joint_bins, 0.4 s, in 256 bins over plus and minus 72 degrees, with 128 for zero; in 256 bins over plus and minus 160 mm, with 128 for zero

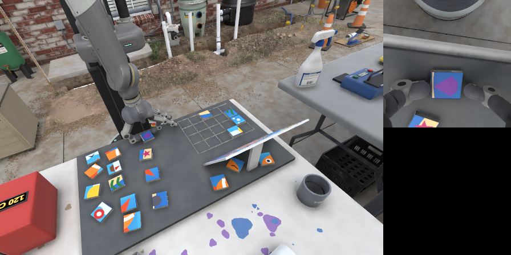R joints 11 46 11 125 -34 13 -69, 467 7 25, 0 4 -100, -4 100 4, 49, tips 0 -38 159, 30 125 157, 0 35 162, -30 125 157. Torso joints 811. Base. Camera 1075 -62 590, -66 30 -69, 48 87 -8

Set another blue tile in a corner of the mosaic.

128 128 128 128 128 128 128 67 128 132 127 128 128 128 128 125 126 128 128 128 128 128 128 128
